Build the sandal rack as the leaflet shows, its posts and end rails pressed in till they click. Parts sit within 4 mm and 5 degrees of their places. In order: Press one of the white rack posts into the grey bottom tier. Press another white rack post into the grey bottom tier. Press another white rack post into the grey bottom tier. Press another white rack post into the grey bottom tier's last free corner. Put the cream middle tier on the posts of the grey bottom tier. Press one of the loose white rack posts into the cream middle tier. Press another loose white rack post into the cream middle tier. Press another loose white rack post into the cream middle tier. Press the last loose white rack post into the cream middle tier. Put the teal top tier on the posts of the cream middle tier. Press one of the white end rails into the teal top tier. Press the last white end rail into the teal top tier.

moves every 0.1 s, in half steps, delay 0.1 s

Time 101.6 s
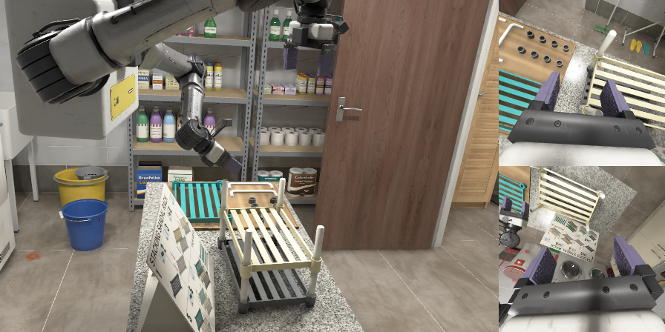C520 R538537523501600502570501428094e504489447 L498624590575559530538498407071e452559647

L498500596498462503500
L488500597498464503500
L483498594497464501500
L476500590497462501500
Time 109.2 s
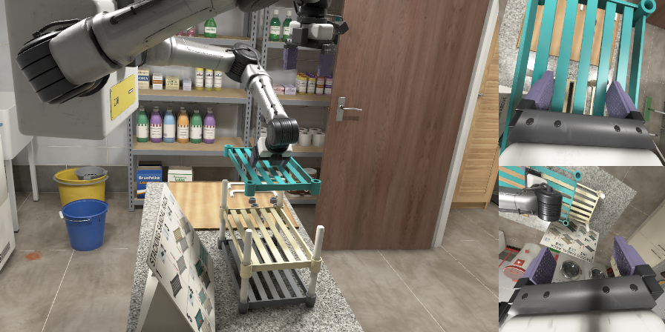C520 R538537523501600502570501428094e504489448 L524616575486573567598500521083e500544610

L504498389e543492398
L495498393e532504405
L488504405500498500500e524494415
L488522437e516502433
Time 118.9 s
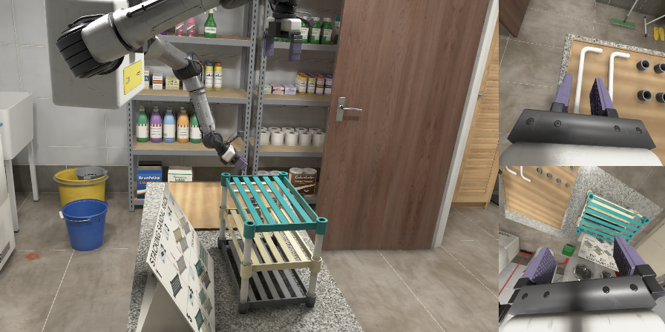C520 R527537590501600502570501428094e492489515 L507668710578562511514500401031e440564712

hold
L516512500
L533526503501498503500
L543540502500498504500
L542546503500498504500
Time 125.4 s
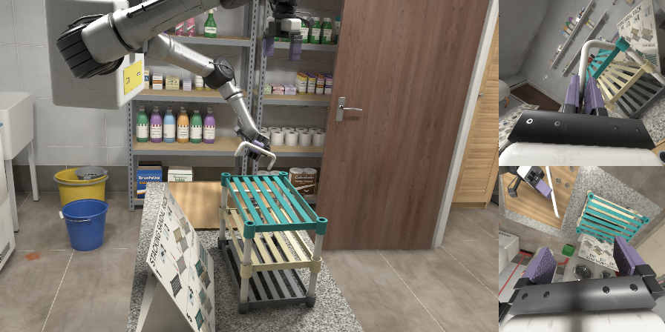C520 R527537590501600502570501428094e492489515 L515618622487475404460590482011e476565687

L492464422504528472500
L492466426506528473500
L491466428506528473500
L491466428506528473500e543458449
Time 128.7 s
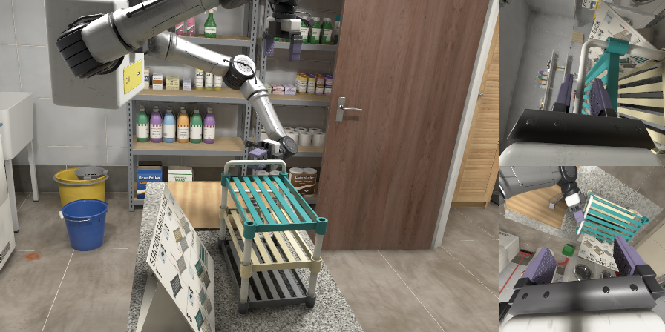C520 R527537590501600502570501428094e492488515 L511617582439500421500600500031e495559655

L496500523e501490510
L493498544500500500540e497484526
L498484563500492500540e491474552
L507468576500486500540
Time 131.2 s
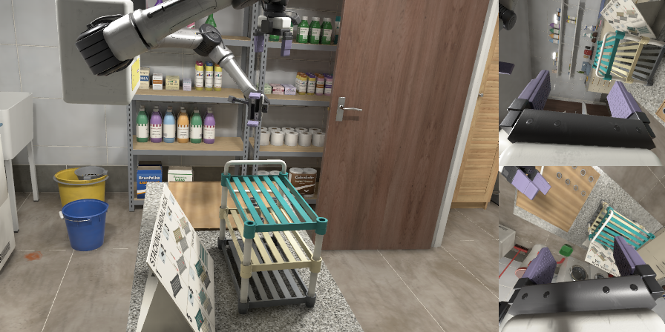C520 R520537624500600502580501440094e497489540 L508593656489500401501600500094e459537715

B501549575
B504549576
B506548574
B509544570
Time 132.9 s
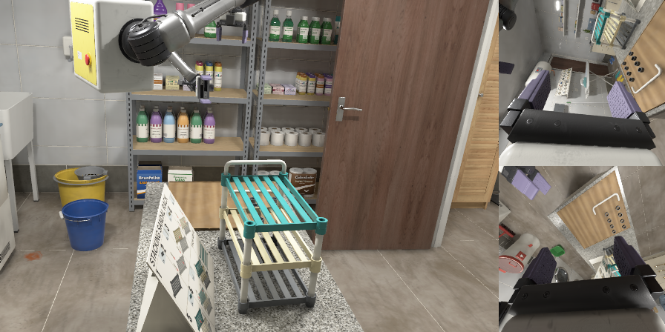C520 R485537712499600502598501480094e499489631 L461593737532500405501600500094e387538770

R500550500e500546500 L498550499e500548500
R500550500e502546501 L500550500e503548499
R500546500e502544501 L500546500e503546499
R500542500e500542500 L500542500e500542500
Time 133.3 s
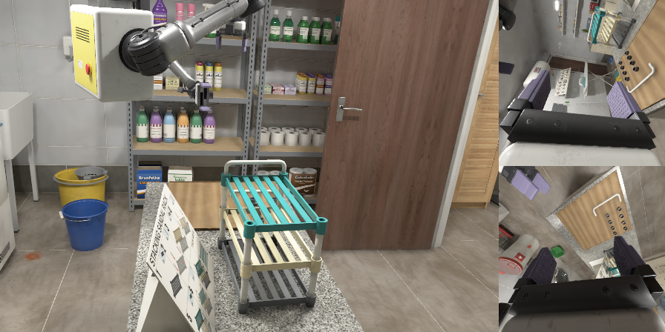C520 R485547713499600502598501480094e499498631 L460603737532500405501600500094e387547770

R500534500e498538499 L500534500e497536501
R500520500e497528498 L500520500e496524502
hold
hold
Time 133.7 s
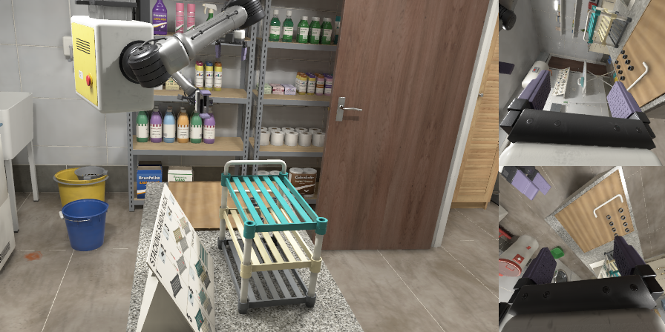C520 R485554712499600502598501480094e499505631 L460610737532500405501600500094e387554770

hold
hold
R501506498500502500460
R505524496503506495460
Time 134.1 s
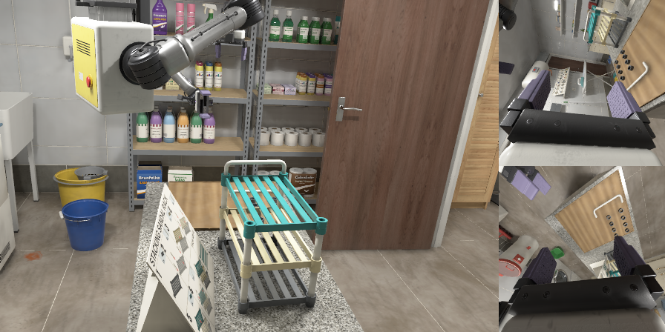C520 R485554713499600502598501480094e499506631 L460610737532500405501600500094e387554770

R509546492507512492460
R514570487511520488500
R519586483516526484460
R520590482517530482460
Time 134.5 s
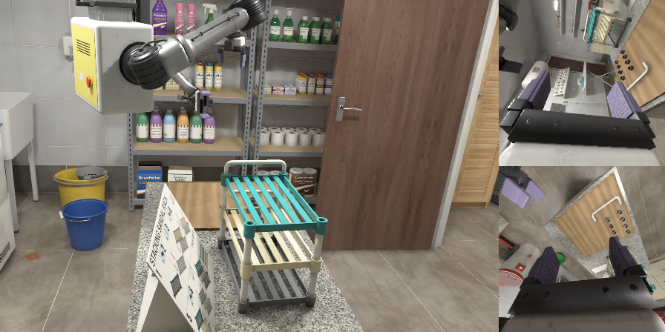C520 R487563711505600507596497471077e501507628 L460610737532500405501600500094e387554770

R519588483514530483465
R520592482514528483500
R521600480514524483500
R522604478513524485500e503522515
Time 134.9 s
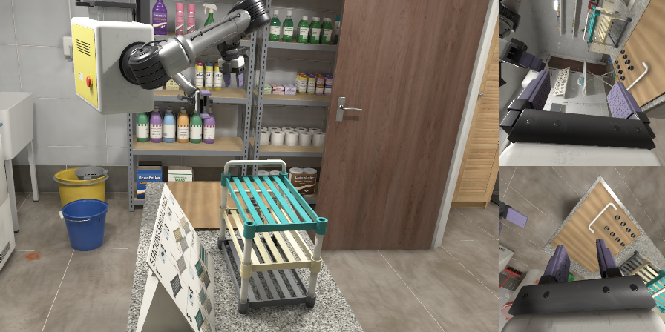C520 R491583707521597516586490450041e504509627 L460610737532500405501600500094e387554770

R522606478516528484500e498524524
R522604478517530482500e503540527
R522602478515530481500e518572520
R521602480515530481500e532602509
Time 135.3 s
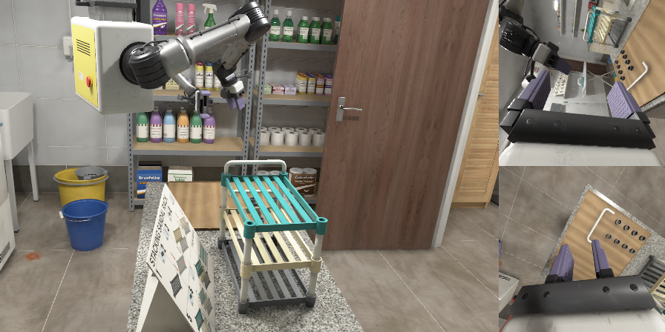C520 R496605703536591521573487433033e504516631 L460610737532500405501600500094e387554770

R522604478517530482500e529612505
R522602478517528482500e528624495
R523602476515528481500e514616499
R522602478514526483500e499600509 Le493506500
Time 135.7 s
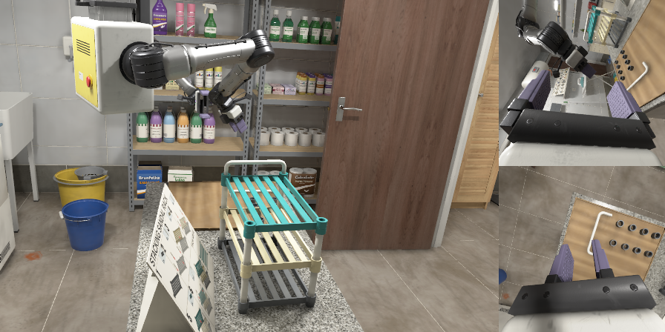C520 R501627698552583522555487418033e510539632 L460610737532500405501600500094e387554770

R519598479513526485500e490592513 L500500500
R521590480516528484500e487584511
R520592477517528482500e481592510 Le506498501
R517588478515528481500e476588509
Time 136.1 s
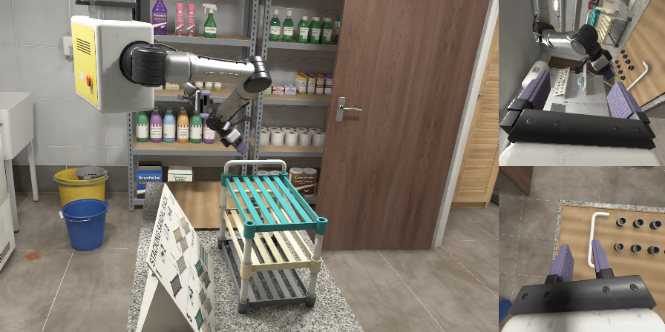C520 R506648694565574519536492407033e509559634 L461610737532500405501600500094e386555770

R518582481514526483500e473584507
R514568483510520487500
R508546486508514491500
R506522494505508496500
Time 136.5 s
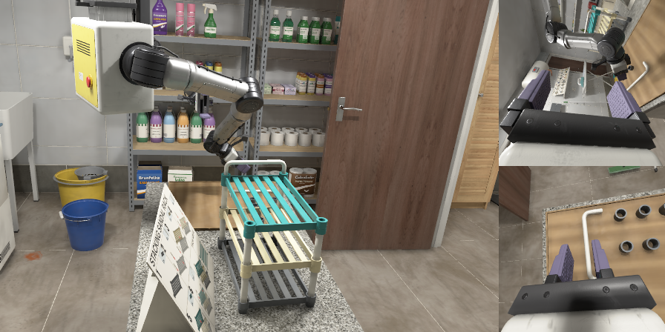C520 R509666689576564513518498402033e504577636 L460610737532500405501600500094e386555770

hold
R502500501
hold
R502502501
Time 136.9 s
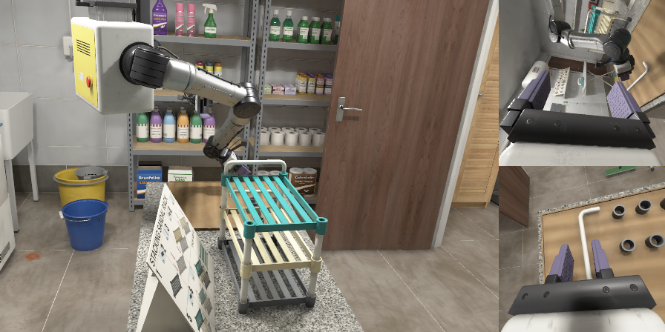C520 R510669688578562511514500401033e503580636 L461610737532500405501600500094e386555770

R517512503
R532524505499498502500
R543538506500496504500
R542546508500496504500
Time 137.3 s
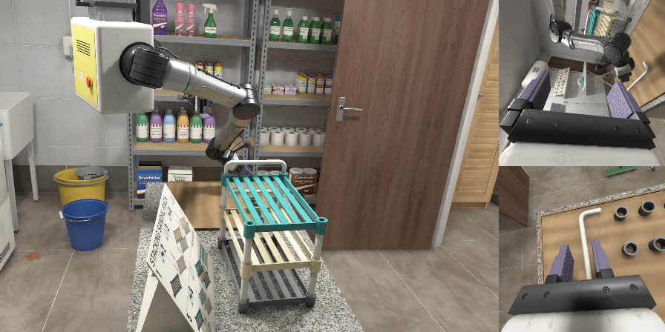C520 R514671689577562511515500401033e502582635 L461610737532500405501600500094e386555770

R529548505
R514546504
R504538500e481526505
R500530500e482518508
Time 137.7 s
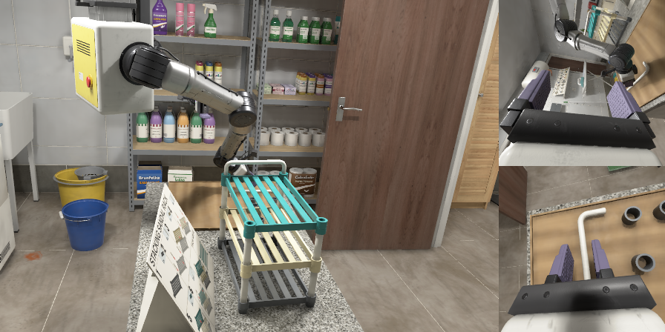C520 R520681690576564512516500401033e499589634 L461610737532500405501600500094e386555770

R499524502e485518503
R500522500e488518500
R498514499499500502500
hold
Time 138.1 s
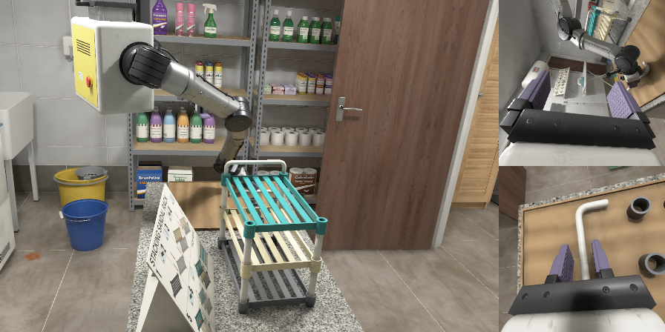C520 R520687690576564512516500401033e496593635 L461610737532500405501600500094e386555770

hold
R500500500500500500468
hold
hold
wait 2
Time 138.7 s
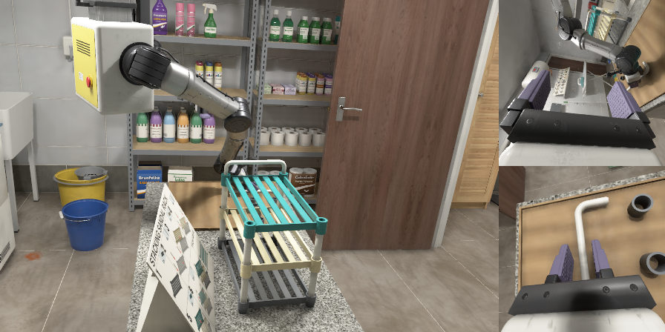C520 R520687690576564512516500401033e496594635 L461610737532500405501600500094e386555770

hold
hold
hold
hold
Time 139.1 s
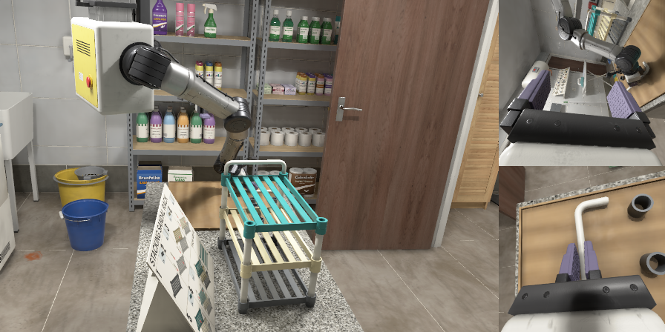C520 R520687690576564512516499401012e496594635 L461610737532500405501600500094e386555770

hold
R500474500e519490483
R501446498e536470474
R505418491503500499500e550442474
R504402486506500501500e557424473
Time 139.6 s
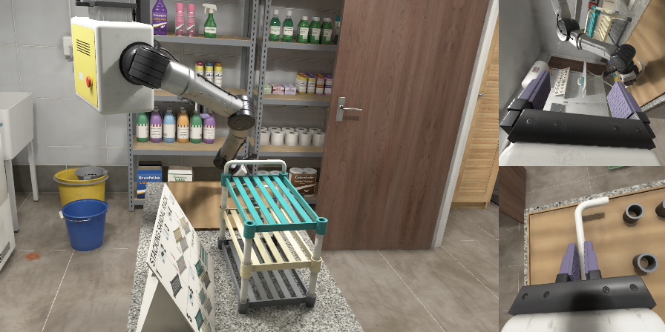C520 R520680690575564512516500401012e499591633 L461610737532500405501600500094e386554770

R504394481508500502500e557416469
R504392477506500501500e552416463
R502392476506500501500e545420459
R502392476508500502500e538422458
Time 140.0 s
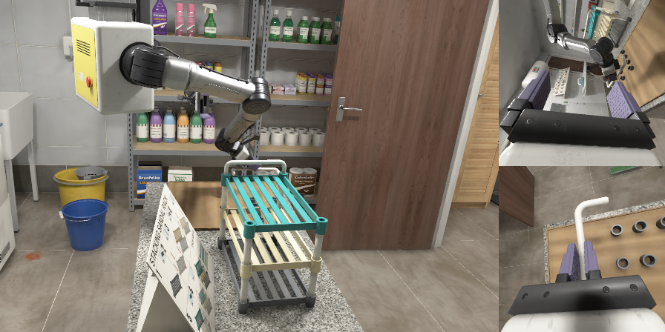C520 R520657686575564516517505402012e511574626 L461610737532500405501600500094e386555770

R504392477509500501500e533420459
R504392477507500500500e528418460
R502392476506500501500e522420457
R503392474508502502500e519424447 Le498498499
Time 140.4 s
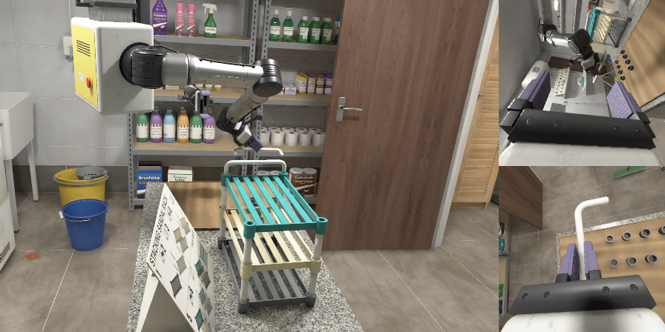C520 R521634681574564521517511402012e519557617 L460610737532500405501600500094e386555770

R507394467508502502500e518430437
R509402457509500501500e515434426
R512414440511500502500e513440410 Le501498498
R517422427514500504500e510448390
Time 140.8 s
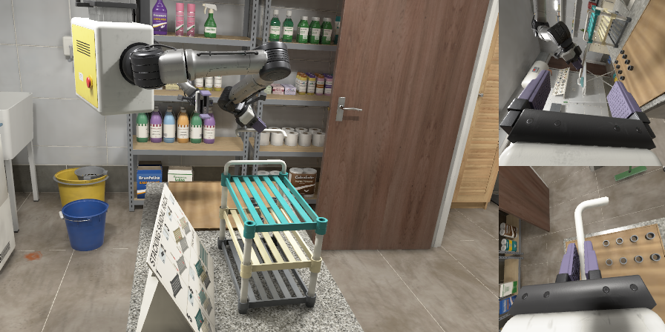C520 R522612673573563525517518403012e523541604 L460610737532500405501600500094e386555771

R521440415519500504500
R523460405520500505500e501510343
R524476398520500502500e491532333
R527490398520500502500e475548328
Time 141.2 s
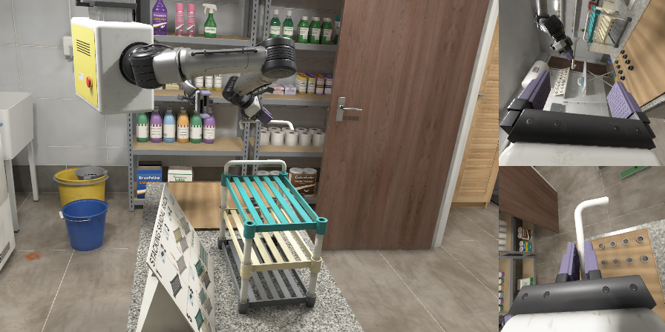C520 R527601654571562533516532407012e524536576 L461610737532500405501600500094e386555770

R528498396519498504500e455546335
R527500393519500504500e436548331
R527498393519500504500e419542344
R527500398519500504500e404546354 Le498500499
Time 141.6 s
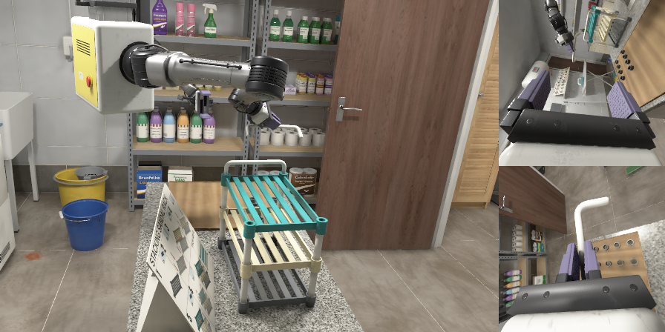C520 R533600632569559542515544412012e515545540 L461610737532500405501600500094e386555770

R526500399517500503500e396544373 Le501500498
R523500400517500503500
R520498401517500503500
R518496402518500501500
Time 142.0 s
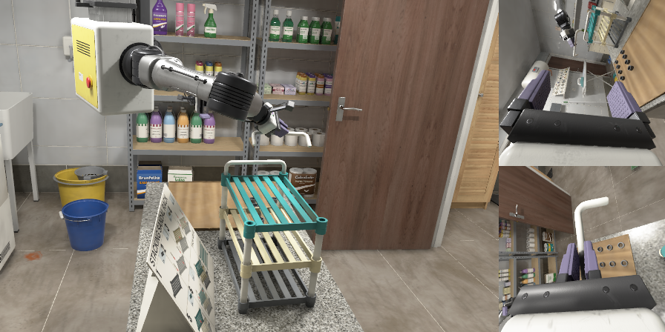C520 R538600610568555549514556418012e494553512 L460610737532500405501600500094e386555770

R513498399520500502500
R508498394521498503500
R505500392523498504500e387500451
R501500394525500505500e398500461
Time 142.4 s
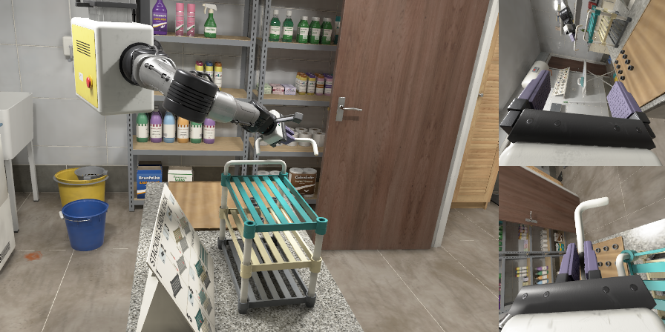C520 R540599588566548557514567427012e472551497 L461610737532500405501600500094e386555770

R497498394527500506500e413480470
R493498392527500506500
R494494390528500504500
R493496392526498503500e476428502
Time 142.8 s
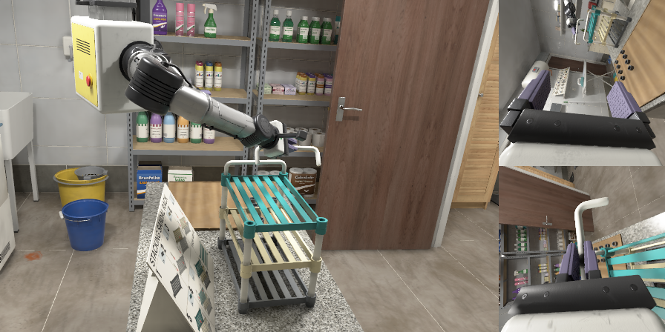C520 R540599565564539566510581442012e453546491 L460610737532500405501600500094e387554770

R492496394526498503500e482448503
R489496395528500504500e486462504
R490496393528500504500e492476502
R490498393529498505500e502496501
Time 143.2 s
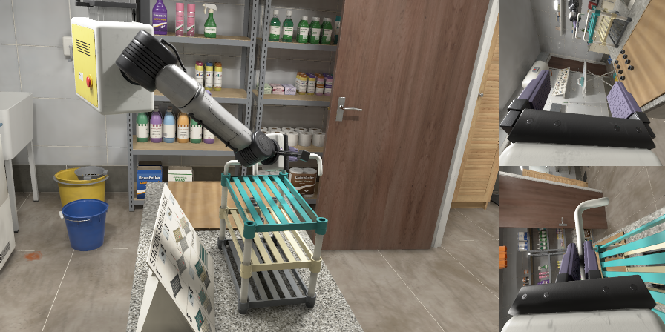C520 R538598542563528573508591459012e449533491 L461610737532500405501600500094e386554770

R492500394529498505500e509504501
R493502392531500506500e516516500
R496504391529500505500e525524501
R498508392526498503500e531534502
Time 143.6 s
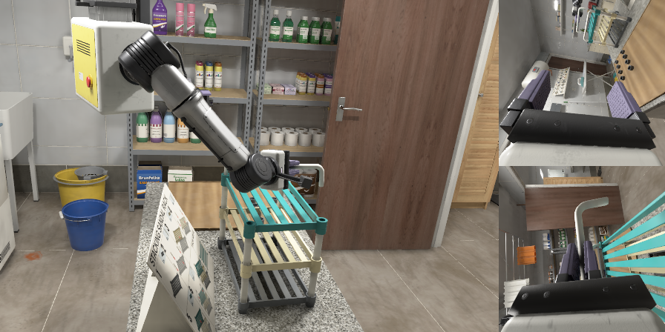C520 R536598518561514578504598480012e450533491 L461610737532500405501600500094e387554770

R502518404525500505500e540548502
R503530419525500505500
R503538451519500504500
R503542488509500501500
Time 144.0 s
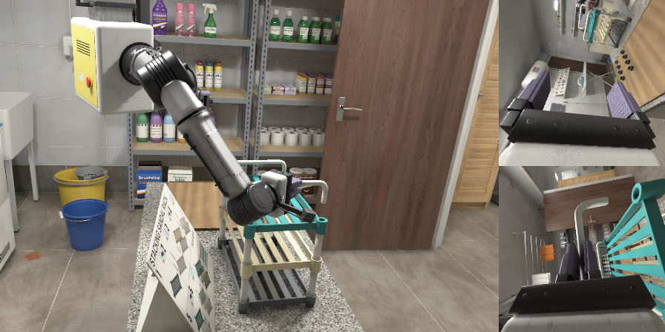C520 R536603498560502580500600497012e458542492 L460610737532500405501600500094e387554770

R500534507
hold
R501504503
hold
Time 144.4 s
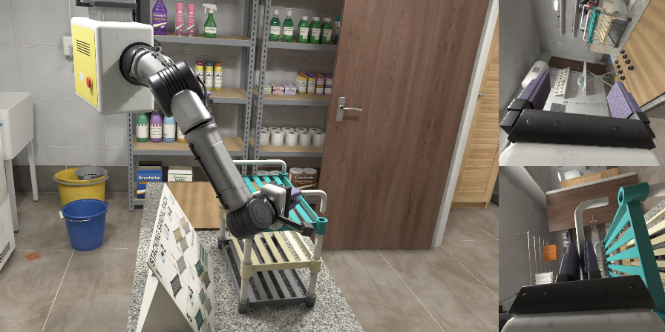C520 R536608499560500580500600500012e464547494 L461610737532500405501600500094e387554770

hold
R502508501
R504520500
R504526500502498501500
R502526501
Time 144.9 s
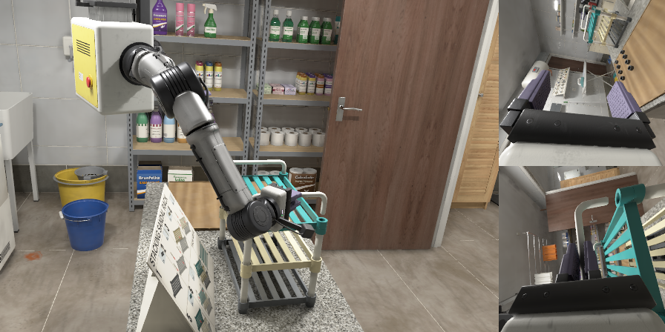C520 R537610499560500580500600499012e466549495 L461610737532500405501600500094e387554770

R500524500e531514514
R500524500e534508517
R502522501e542510520
R502522501e544510523
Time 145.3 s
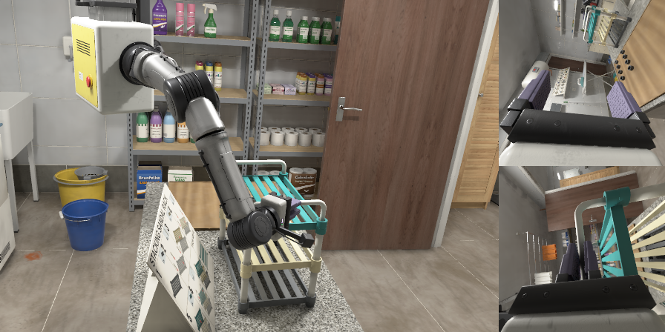C520 R537615499560500580500600500012e472552498 L461610737532500405501600500094e387554770

R500518500e536510521
Re515506511
R501510503
hold
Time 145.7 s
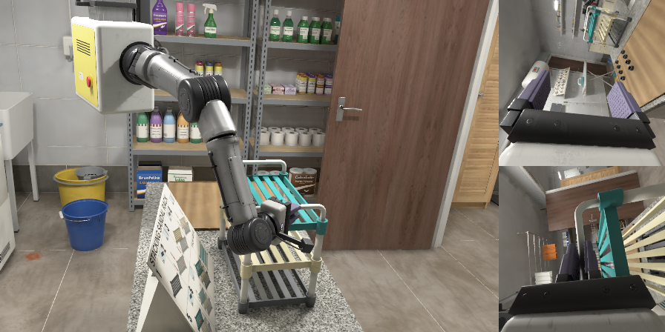C520 R537617498559499580500600501012e479553501 L461610737532500405501600500094e387554770

hold
R499508502
R499504502496502502520
R501502503
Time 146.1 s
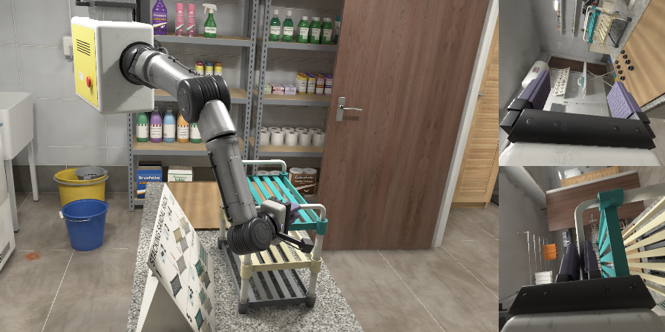C520 R537617499559499580500600501012e479553501 L461610737532500405501600500094e387554770

R502502501497500501500e504498500
Re507498504
R500500500
hold
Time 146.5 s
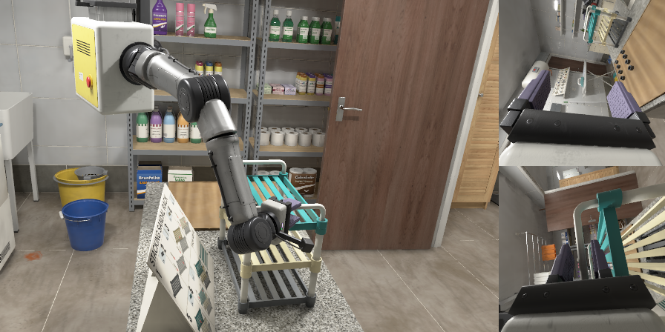C520 R537618499560500580500600500032e479553501 L461610737532500405501600500094e387554770

hold
R503500488
R507500467500500500540
R512486451500500500540
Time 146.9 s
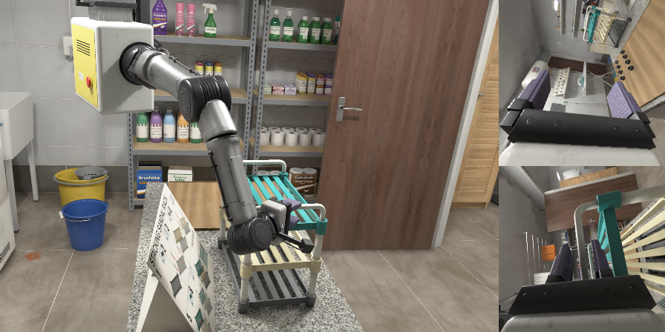C520 R537618497560500580500600500032e479553501 L460610737532500405501600500094e387554770

R513466445500500500540
R510446446500500500540
R510432455500500500540e488480489
R508436466500502500540
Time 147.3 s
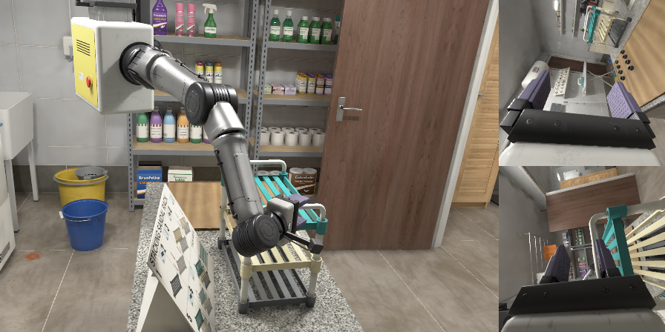C520 R540609486559501580500600500049e483557504 L461610737532500405501600500094e387554770

R505452475500502500540
R504472486501500498532e499490497
R501488494e508498502
Re505502503
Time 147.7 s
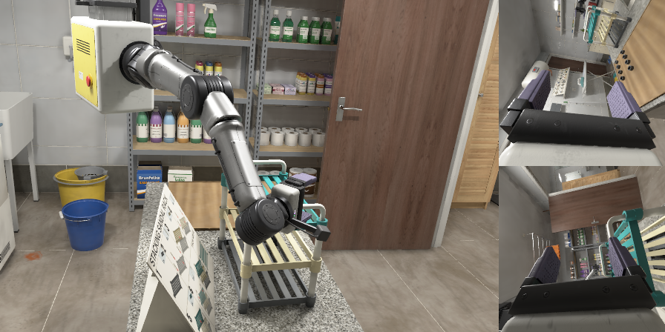C520 R541600481560500580500600499085e480553502 L461610737532500405501600500094e387554770

hold
R500498500500500500500
hold
hold
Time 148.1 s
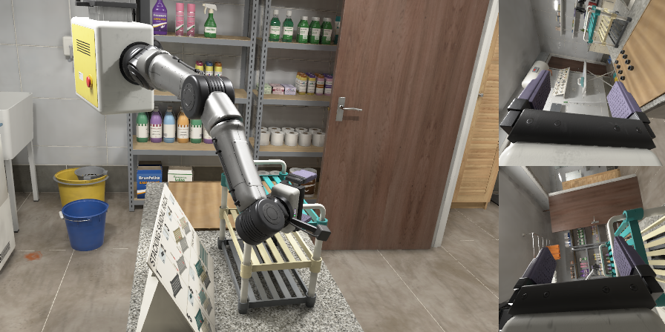C520 R541600481560500580500600500094e481553502 L461610737532500405501600500094e387554770

hold
hold
hold
hold
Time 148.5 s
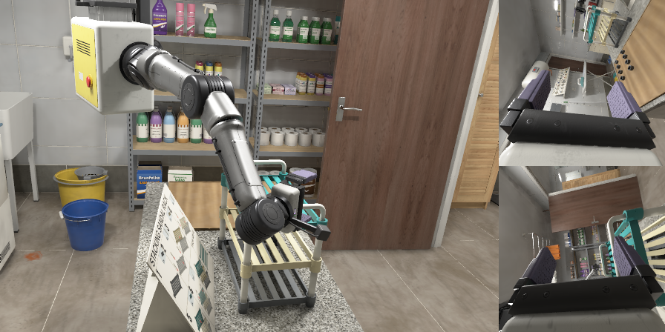C520 R541600481560500580500600500094e481552502 L461610737532500405501600500094e387554770

hold
hold
hold
hold
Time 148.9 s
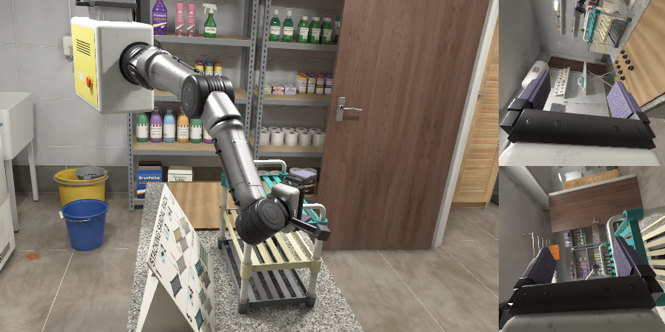C520 R541600481560500580500600500094e481553502 L461610737532500405501600500094e387554770

done
